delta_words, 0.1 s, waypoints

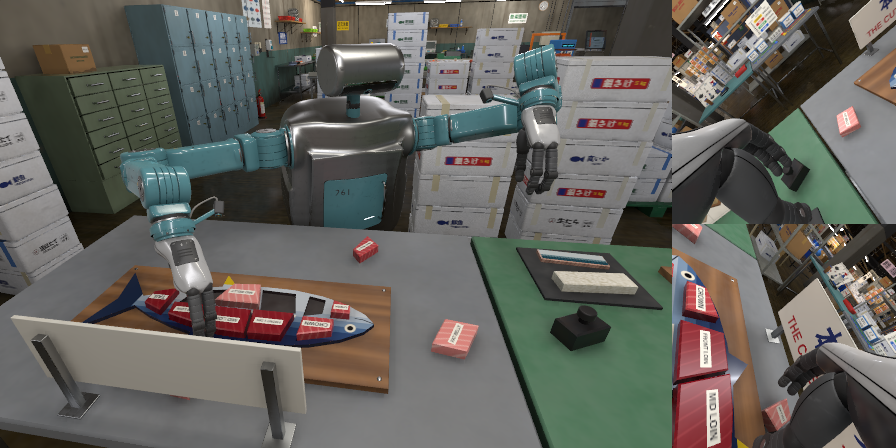R -233 403 426, -10 99 -5, 53 0 -85, 61, tips 15 8 124, 21 84 126, 4 85 125. L 367 249 624, 0 100 -1, 5 1 100, 45, tips 15 -16 124, 21 -77 126, 4 -77 126. Base. Camera 492, -1 48 88, 100 2 0

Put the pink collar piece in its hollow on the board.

R left 9 down 2 near 26 tipnear 2 ccw 25 tipleft 2 open 1t500499500i500500500m500500500 L down 1 ccw 1 open 1t500500500i500500500m500500500 B500500500
